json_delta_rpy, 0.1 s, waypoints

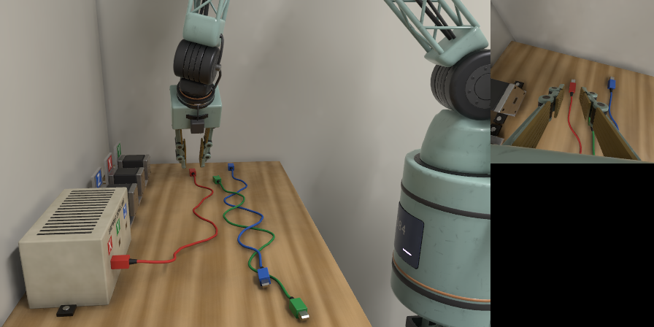R 632 -298 61, 7 -57 -82, -99 -12 0, 39. Base. Camera 598 881 413, -9 -95 -30, -100 9 0

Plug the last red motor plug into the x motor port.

{"arm": {"position": {"x": 1.7, "y": -17.0, "z": -25.2}, "rotation": {"roll": 0.0, "pitch": 0.1, "yaw": 0.2}, "grip": 0.16}, "base": {"forward": 0.0, "left": -0.1, "turn_left": 0.0}}
